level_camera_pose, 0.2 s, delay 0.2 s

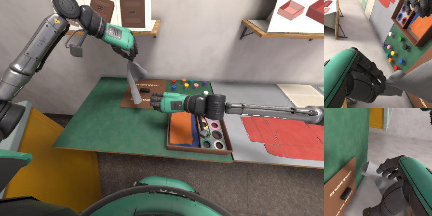R 6 359 320, -23 55 80, -97 -6 -24, 78, tips 15 0 125, 21 93 126, 4 94 126, -13 94 122, -28 96 107. L -135 224 456, 3 84 54, -100 -1 8, 0, tips 14 -36 123, 22 -48 125, 4 -46 126, -13 -47 122, -28 -49 109. Base. Head 8 46. Camera 561, -1 78 62, 100 1 0
R501590330477555580403494476078t500500500i500500500m500500500r500500500l500500500 L466556364503584554400499508000t500500500i500500500m500500500r500500500l500500500 B500500500 E500500

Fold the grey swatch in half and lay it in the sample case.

R495590334458558570412491454075t500503500i500499500m500499500r500501500l500499500 Lt503483494i498511495m501505497
